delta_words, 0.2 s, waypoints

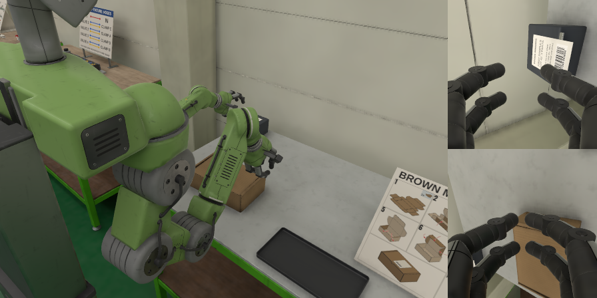R 130 612 845, 32 85 43, -54 53 -65, 6, tips 18 -11 146, 18 11 146, -18 11 146, -18 -11 147. L 61 631 1321, 59 47 66, -32 88 -35, 37, tips 18 26 147, 18 -27 147, -18 -26 147, -18 27 147. Base. Camera 1614, 0 54 84, 100 0 0

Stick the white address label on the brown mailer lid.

R right 0 open 1t500499500i500501500m500501500r500499500 L down 1 close 1i500500500m500500500r500500500 B500500500
